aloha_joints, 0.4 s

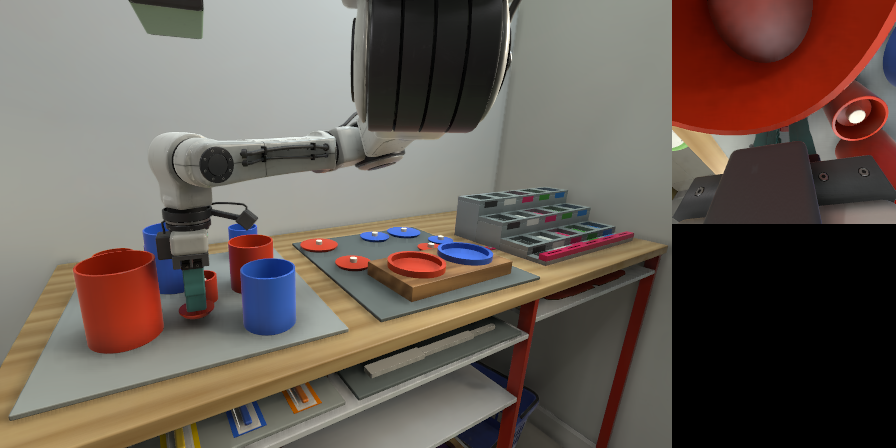R joints 27 79 -107 141 70 -88 26, 614 207 47, 0 0 -100, 100 1 0, 15. Torso joints 452. Base. Camera 58 180 316, 90 -34 -26, -35 -94 2
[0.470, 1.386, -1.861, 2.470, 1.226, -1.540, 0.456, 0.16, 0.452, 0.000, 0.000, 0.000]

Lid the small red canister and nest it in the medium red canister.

[0.487, 1.500, -1.666, 2.434, 1.451, -1.562, 0.374, 0.00, 0.448, 0.000, 0.000, 0.000]
